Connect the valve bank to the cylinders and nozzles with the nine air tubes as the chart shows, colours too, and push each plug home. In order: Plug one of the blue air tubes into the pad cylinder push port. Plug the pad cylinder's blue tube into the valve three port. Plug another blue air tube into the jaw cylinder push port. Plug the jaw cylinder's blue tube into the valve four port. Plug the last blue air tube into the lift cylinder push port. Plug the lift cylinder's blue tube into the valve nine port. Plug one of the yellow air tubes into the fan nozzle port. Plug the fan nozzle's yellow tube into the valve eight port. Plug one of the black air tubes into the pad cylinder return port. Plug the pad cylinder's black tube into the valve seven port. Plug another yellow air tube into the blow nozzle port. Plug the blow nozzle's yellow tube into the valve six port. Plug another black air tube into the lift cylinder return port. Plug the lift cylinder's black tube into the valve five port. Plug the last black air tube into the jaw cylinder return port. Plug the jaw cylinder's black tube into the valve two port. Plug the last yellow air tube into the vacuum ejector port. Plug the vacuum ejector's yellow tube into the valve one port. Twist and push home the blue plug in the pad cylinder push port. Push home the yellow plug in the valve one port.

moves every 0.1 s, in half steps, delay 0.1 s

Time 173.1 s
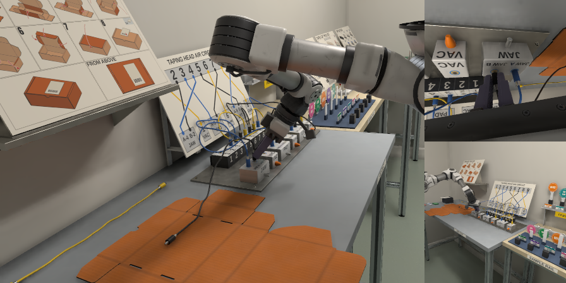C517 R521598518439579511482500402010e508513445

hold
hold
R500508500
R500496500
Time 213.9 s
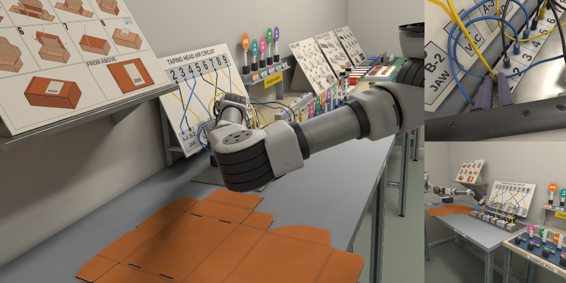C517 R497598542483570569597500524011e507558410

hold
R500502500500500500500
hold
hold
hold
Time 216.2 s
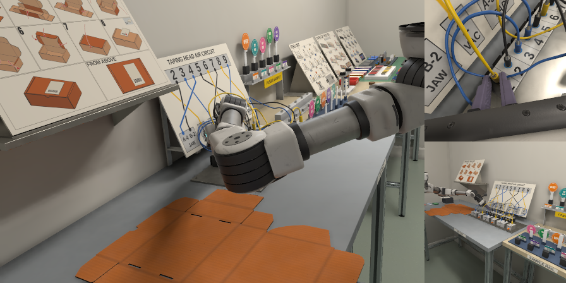C517 R497600543482570569597501524016e507559411

hold
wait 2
R502500499
R503496494
R507484484
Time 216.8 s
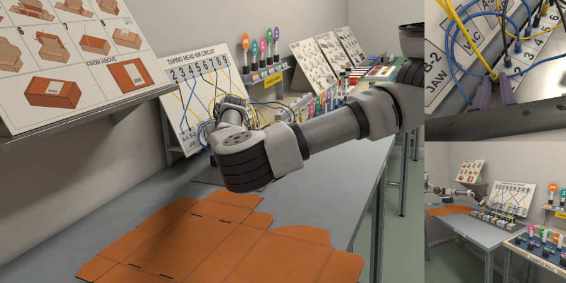C517 R497600542482570569597500524016e507559410

R510468473500500500503
R512446458
R514428445
R520412435500498500500
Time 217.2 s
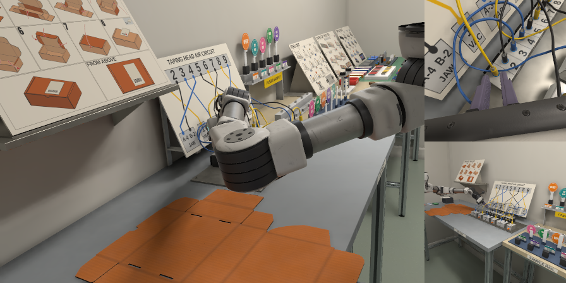C517 R499589534482570569597500525019e507554403

R529406430500494500500
R550418431499482498500
R571440440499468498500
R596462458497450499500
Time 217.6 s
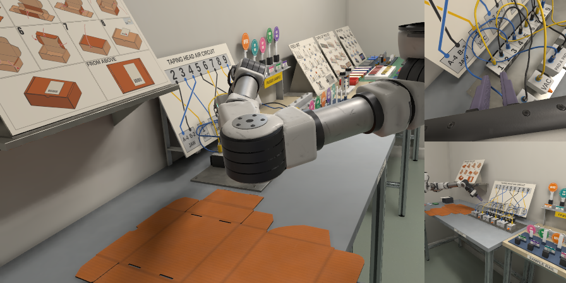C517 R511572519471570565591500541019e509545393

R611478477497436499500
R619488498500428500500
R619498514500428500500e475416726
R611506532500432500500e510376747
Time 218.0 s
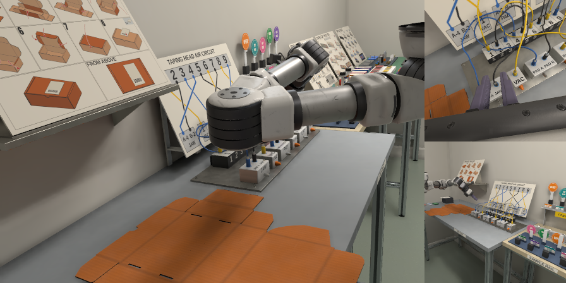C517 R532570518447571547566500575019e503535423

R601510550498434501500e553362745
R588512576498438501500e590382725
R578512594500440500500e611410694
R563516595499444498500e612446657
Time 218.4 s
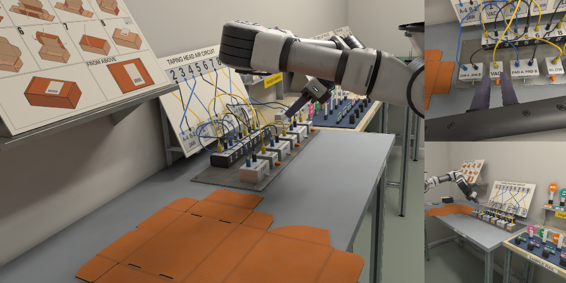C517 R550572533431570519527501596019e519511469

R547522588501450497500e598482621
R519538568501464497500e567506579
R491554544502478499500e539508542
R468562521500490500500e508512514
